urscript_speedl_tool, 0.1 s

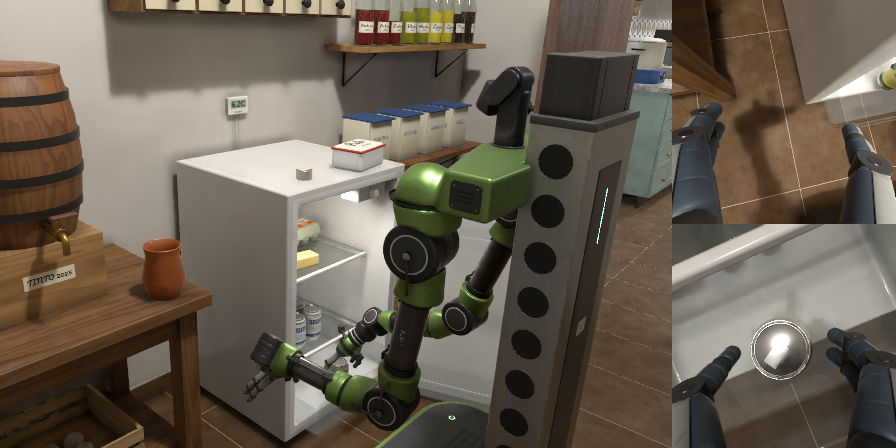R 58 1141 1776, -22 90 38, 86 0 51, 96, tips 0 -58 146, 12 55 147, -12 55 147. L -139 998 1441, -27 87 42, 84 0 54, 126, tips 0 75 145, 12 -74 147, -12 -74 147. Camera 1325, 1 33 94, 100 -4 0

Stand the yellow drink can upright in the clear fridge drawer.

speedl(in_tool([0.037, 0.007, -0.139, 0.00, 0.00, 0.00]), a=5) # right
rq_move(59) # right
set_thumb([0.000, 0.000, 0.000]) # right
set_index([0.000, 0.000, 0.000]) # right
set_middle([0.000, 0.000, 0.000]) # right
speedl(in_tool([0.000, 0.000, 0.000, 0.00, 0.00, 0.00]), a=5) # left
rq_move(0) # left
set_thumb([0.000, 0.000, 0.000]) # left
set_index([0.000, 0.000, 0.000]) # left
set_middle([0.000, 0.000, 0.000]) # left
